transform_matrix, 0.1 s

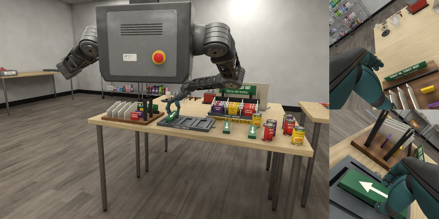R 559 -2 56, 2 -1 -100, 17 99 0, 35, tips 15 21 124, 21 71 125, 4 71 125, -12 72 121. L 563 295 334, 0 0 -100, -100 0 0, 96, tips 15 12 123, 21 -106 124, 4 -106 125, -13 -107 122. Base. Camera -834 -244 431, 95 21 -24, 21 -98 0
right matrix: -0.986 0.167 0.019 0.559 0.167 0.986 -0.007 -0.002 -0.020 -0.004 -1.000 0.056; gripper: 0.035; thumb: 0.015 0.021 0.124; index: 0.021 0.071 0.125; middle: 0.004 0.071 0.125; ring: -0.012 0.072 0.121
left matrix: 0.000 -1.000 0.000 0.563 -1.000 0.000 0.000 0.295 0.000 0.000 -1.000 0.334; gripper: 0.096; thumb: 0.015 0.012 0.123; index: 0.021 -0.106 0.124; middle: 0.004 -0.106 0.125; ring: -0.013 -0.107 0.122
base: 0.000 0.000 0.000

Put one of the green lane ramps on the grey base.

right matrix: -0.985 0.170 0.018 0.559 0.170 0.985 -0.004 -0.001 -0.018 -0.001 -1.000 0.054; gripper: 0.020; thumb: 0.016 0.044 0.118; index: 0.021 0.059 0.123; middle: 0.004 0.066 0.124; ring: -0.012 0.069 0.121
left matrix: 0.000 -1.000 0.000 0.564 -1.000 0.000 0.000 0.295 0.000 0.000 -1.000 0.334
